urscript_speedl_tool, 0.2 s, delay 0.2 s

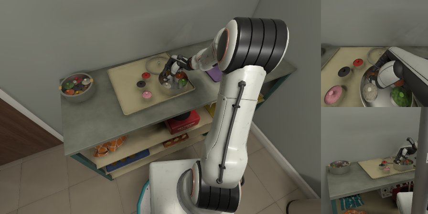R 26 648 673, -57 82 -10, -16 1 99, 7, tips 22 46 176, 22 85 178, 9 64 91, -14 60 80, -31 59 73. Camera 716, 0 82 57, 100 0 0

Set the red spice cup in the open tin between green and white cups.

speedl(in_tool([0.142, 0.086, 0.005, 0.23, -0.04, -0.33]), a=5)
rq_move(243)
set_thumb([0.004, 0.005, 0.000])
set_index([0.002, -0.007, 0.000])
set_middle([0.000, 0.011, 0.015])
set_ring([0.000, -0.005, 0.020])
set_little([0.001, -0.014, 0.018])
